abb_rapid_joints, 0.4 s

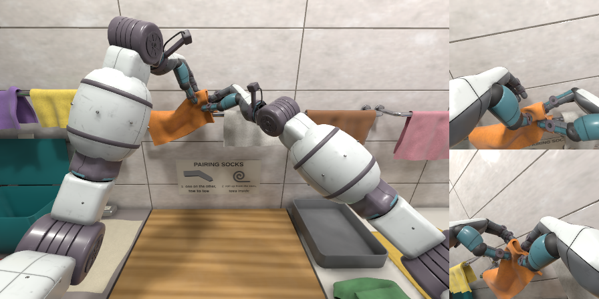R joints 92 28 -45 95 46 -34 78, 893 55 1335, 28 91 -29, 90 -15 42, 3, tips 22 43 154, 30 67 156, 6 66 155. L joints 95 14 -18 94 25 -91 40, 902 104 1372, 43 -37 -83, -90 -17 -39, 41, tips 21 -27 153, 30 -88 155, 6 -89 154. Torso joints 453. Base. Head 0 22. Camera 222 0 1448, 93 0 -37, 0 -100 0
T_ROB_R: MoveAbsJ [92.1,28.3,-45.0,95.3,46.2,-33.8,78.2], vmax, fine, tool0;
T_ROB_R: g_MoveTo 2.9;
T_ROB_R: Set_thumb [21.6,43.0,154.1];
T_ROB_R: Set_index [29.8,66.9,155.9];
T_ROB_R: Set_middle [6.0,65.6,155.1];
T_ROB_L: MoveAbsJ [95.0,13.7,-17.8,93.8,25.0,-90.6,40.0], vmax, fine, tool0;
T_ROB_L: g_MoveTo 41.5;
T_ROB_L: Set_thumb [21.0,-26.7,153.1];
T_ROB_L: Set_index [29.9,-88.4,154.7];
T_ROB_L: Set_middle [5.8,-88.6,154.3];
Set_torso [453.1];
Set_base [0.0,0.0,0.0];
Set_head [0.0,22.0];

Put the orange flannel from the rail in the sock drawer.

T_ROB_R: MoveAbsJ [92.1,28.3,-44.9,95.3,46.1,-33.8,78.2], vmax, fine, tool0;
T_ROB_R: g_MoveTo 0.0;
T_ROB_R: Set_thumb [22.6,56.5,150.2];
T_ROB_R: Set_index [29.1,56.0,152.8];
T_ROB_R: Set_middle [5.7,61.1,153.5];
T_ROB_L: MoveAbsJ [95.3,13.8,-17.6,94.0,25.2,-91.1,40.0], vmax, fine, tool0;
T_ROB_L: g_MoveTo 43.2;
T_ROB_L: Set_thumb [21.0,-25.4,153.2];
T_ROB_L: Set_index [29.9,-90.4,154.7];
T_ROB_L: Set_middle [5.8,-90.8,154.4];
Set_base [-0.1,0.0,0.0];
